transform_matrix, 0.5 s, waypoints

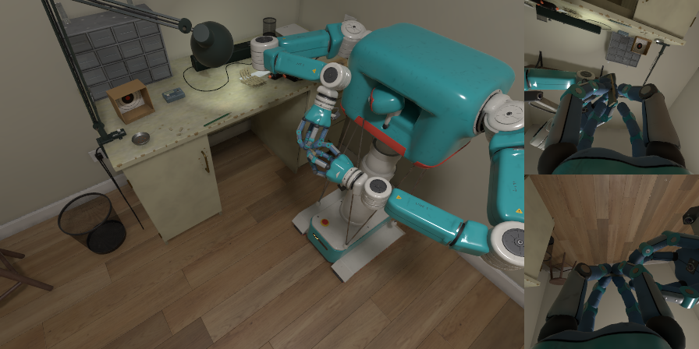R 415 -59 936, 49 14 -86, 57 69 44, 6, tips 0 -10 122, 9 0 123, 0 10 122, -10 0 122. L 415 -21 935, 12 -99 -6, 49 11 -86, 27, tips 0 21 123, 21 0 123, 0 -20 123, -21 0 123. Camera 881 372 1540, -37 -52 -77, -82 57 1
right matrix: -0.662 0.571 0.485 0.415 0.705 0.695 0.144 -0.059 -0.255 0.437 -0.862 0.936; gripper: 0.006; thumb: 0.000 -0.010 0.122; index: 0.009 0.000 0.123; middle: 0.000 0.010 0.122; ring: -0.010 0.000 0.122
left matrix: -0.863 0.490 0.123 0.415 -0.079 0.110 -0.991 -0.021 -0.499 -0.865 -0.056 0.935; gripper: 0.027; thumb: 0.000 0.021 0.123; index: 0.021 0.000 0.123; middle: 0.000 -0.020 0.123; ring: -0.021 0.000 0.123

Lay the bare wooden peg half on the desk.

right matrix: -0.372 0.867 0.332 0.389 0.927 0.362 0.095 -0.237 -0.038 0.343 -0.939 0.905; gripper: 0.000; thumb: 0.000 -0.001 0.118; index: -0.006 0.000 0.114; middle: 0.000 -0.003 0.115; ring: 0.004 0.000 0.114
left matrix: -0.863 0.490 0.123 0.415 -0.079 0.110 -0.991 -0.021 -0.499 -0.865 -0.057 0.935; gripper: 0.029; thumb: 0.000 0.020 0.123; index: 0.022 0.000 0.123; middle: 0.000 -0.021 0.123
